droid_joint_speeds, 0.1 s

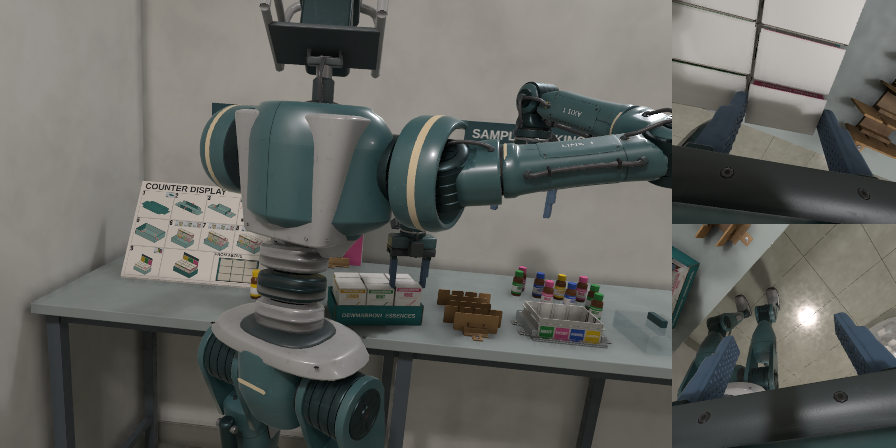R joints 127 73 -101 126 -66 103 -125, 320 -290 343, -1 0 -100, 0 -100 0, 90. L joints 87 7 -105 97 86 -75 133, 376 -41 108, -1 0 -100, 68 -73 0, 66. Torso joints 489. Base. Camera -642 -494 482, 81 54 -21, 57 -82 7

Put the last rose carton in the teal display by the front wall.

[0.00, -0.01, 0.00, 0.00, 0.00, 0.00, 0.01, 0.18, 0.00, 0.01, 0.00, 0.00, 0.00, -0.01, -0.01, 0.29, 0.000, 0.000, 0.000, 0.00]
